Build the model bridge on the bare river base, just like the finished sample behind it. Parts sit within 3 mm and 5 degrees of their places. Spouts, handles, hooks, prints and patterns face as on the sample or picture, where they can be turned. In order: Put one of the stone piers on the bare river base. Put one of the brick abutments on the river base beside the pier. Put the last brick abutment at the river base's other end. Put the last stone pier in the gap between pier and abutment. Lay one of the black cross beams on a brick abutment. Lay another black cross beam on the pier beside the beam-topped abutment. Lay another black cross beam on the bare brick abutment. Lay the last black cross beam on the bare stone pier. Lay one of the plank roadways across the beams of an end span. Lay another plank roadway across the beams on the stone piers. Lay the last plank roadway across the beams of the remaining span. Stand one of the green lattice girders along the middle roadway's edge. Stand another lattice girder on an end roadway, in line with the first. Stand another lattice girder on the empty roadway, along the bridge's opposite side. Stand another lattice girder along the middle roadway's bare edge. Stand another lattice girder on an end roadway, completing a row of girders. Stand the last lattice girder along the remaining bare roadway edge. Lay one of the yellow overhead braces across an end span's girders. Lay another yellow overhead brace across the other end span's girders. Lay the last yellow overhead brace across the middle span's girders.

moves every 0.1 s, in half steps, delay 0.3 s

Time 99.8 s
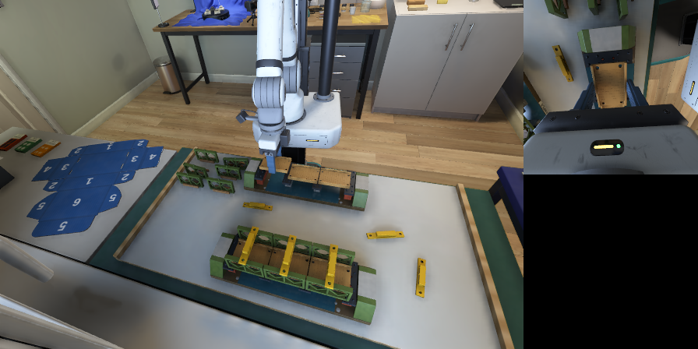C546 R496632388500600500531500595056e506503448

R499524498
R500516500
R501512502
R500510500
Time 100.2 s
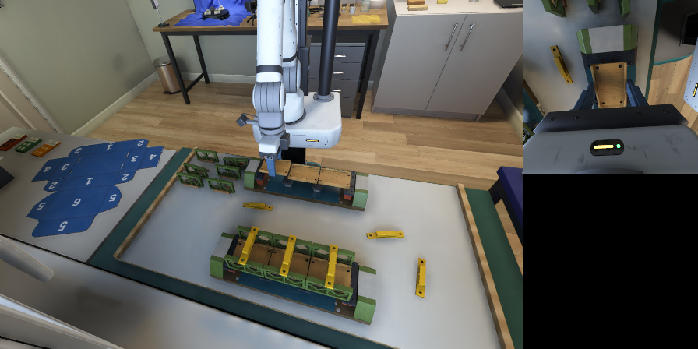C546 R496635387500600500531500595056e505504445

R500506500
hold
hold
R500502500500502500511
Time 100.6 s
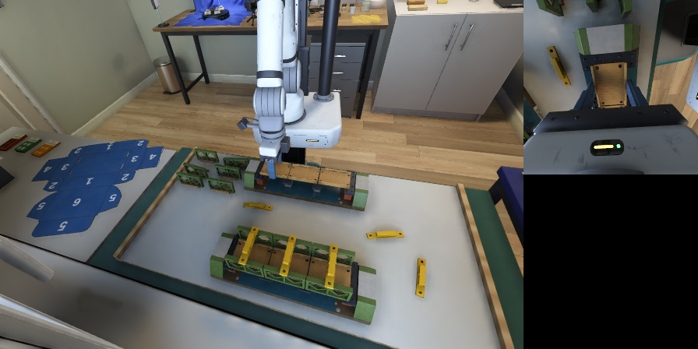C546 R496637387500600500531500595056e505504443

hold
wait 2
R498490501
R498476501
R483462501
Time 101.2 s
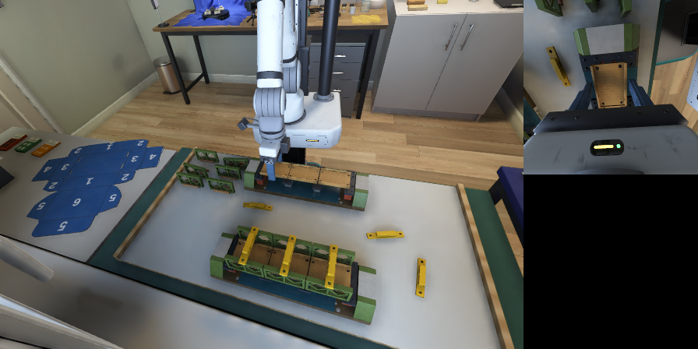C546 R496638387500600500532500595067e505504443

R458454502
R432458504
R415470505
R406486502
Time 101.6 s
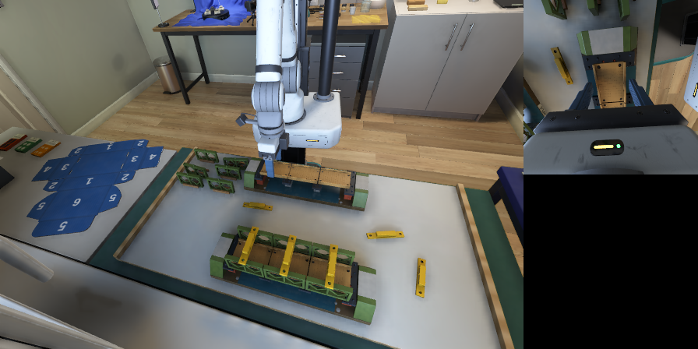C546 R493632388500600500532500595067e505503449

R402496504501498502500
R400502505
R400506505
R400508505
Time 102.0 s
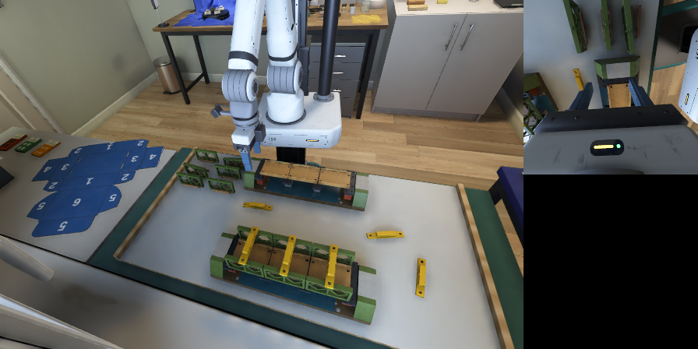C546 R475626388501600500532500595067e500503450

R400510505
R400512505
R401514502
R408514503
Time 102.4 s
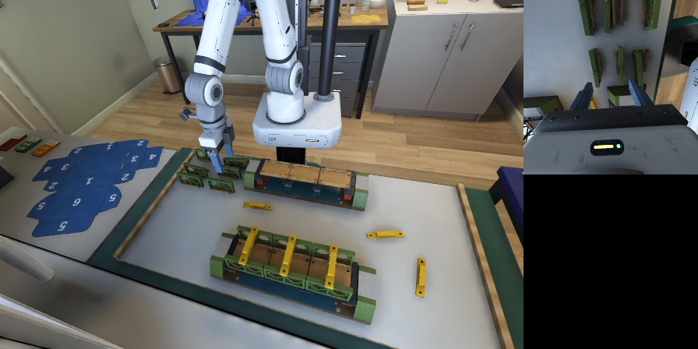C546 R456627389501600500531500595067e493505446

R419516503
R439518504
R464520502
R485514500
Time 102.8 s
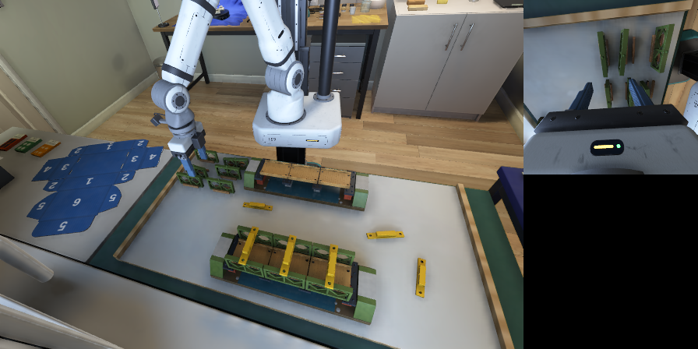C546 R432630390501600500531500595067e479510440

hold
hold
hold
hold
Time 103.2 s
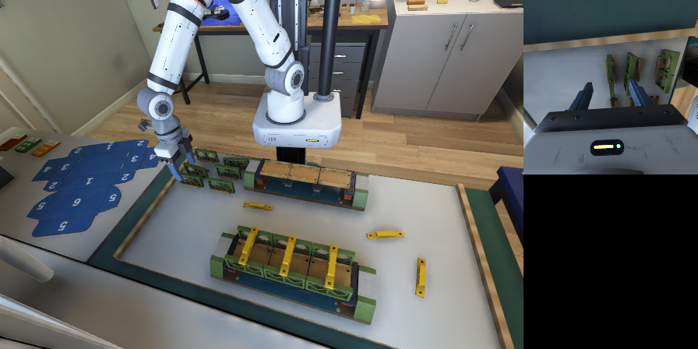C546 R426634390500600500531500595067e475512438

hold
R500500500500500500460
R500500500500500500460
R500500500500500500460
R500500500500500500467
hold
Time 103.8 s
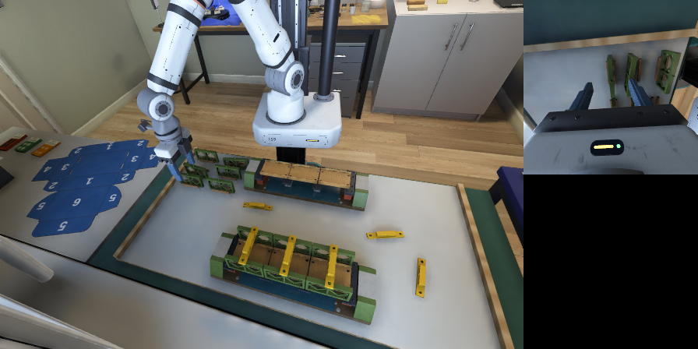C546 R425634390500600500531500595057e475512438

hold
hold
hold
R501510502
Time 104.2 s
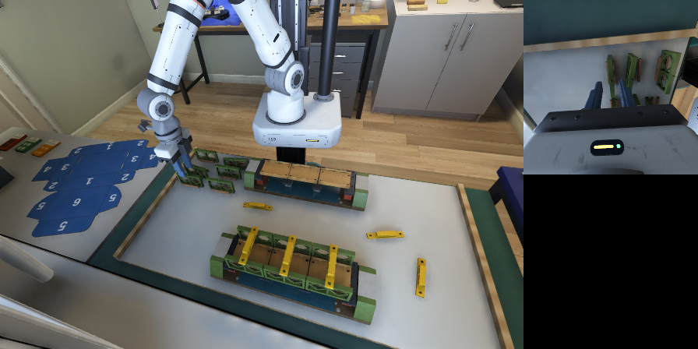C546 R425634390500600500531500595024e475512438

R499528503
R498540501502500499500
R500540500
R502530499
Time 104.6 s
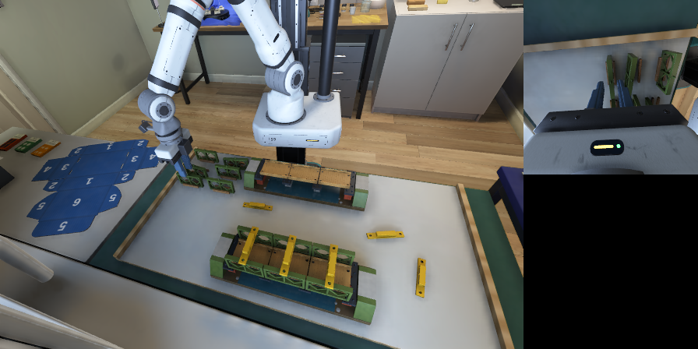C546 R425636390500600500531500595024e474513437

R501520502
R501510502
hold
R500500500
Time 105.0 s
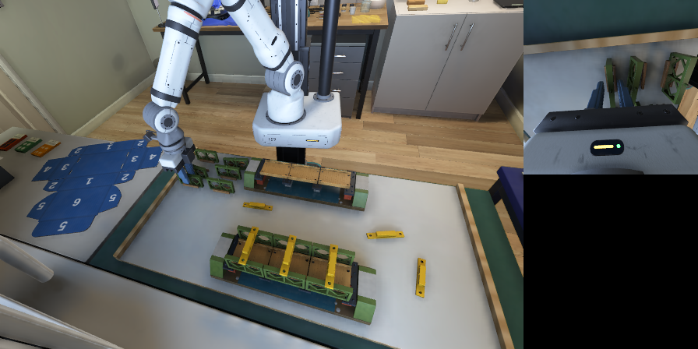C546 R425643390500600501531499595024e471516434

hold
hold
R500498500500500500476
hold
R500500500
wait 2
